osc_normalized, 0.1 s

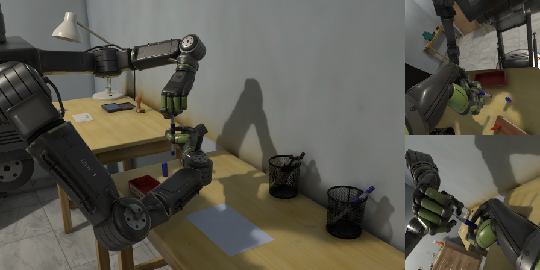R 458 9 163, -38 91 17, 92 39 -3, 2, tips 18 33 107, 19 55 108, 6 45 63, -10 43 56, -22 42 51. L 457 -3 197, -5 -4 -100, 79 60 -7, 9, tips 18 -29 107, 18 -62 108, 6 -44 74, -10 -40 66, -21 -39 59. Base. Camera -32 -1092 564, 45 83 -33, 88 -48 -2

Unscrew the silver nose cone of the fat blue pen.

[0.000, 0.000, 0.000, 0.000, 0.000, 0.000, 1.00, 0.000, 0.000, 0.000, 0.000, 0.000, 0.000, 0.000, 0.000, 0.000, 0.000, 0.000, 0.000, 0.000, 0.000, 0.000, 0.001, 0.002, -0.035, 0.000, 0.000, 0.000, 0.91, 0.000, -0.009, 0.000, 0.001, 0.010, 0.000, 0.000, 0.000, 0.000, 0.000, 0.000, 0.000, 0.000, 0.000, 0.000, 0.000, 0.000, 0.000]
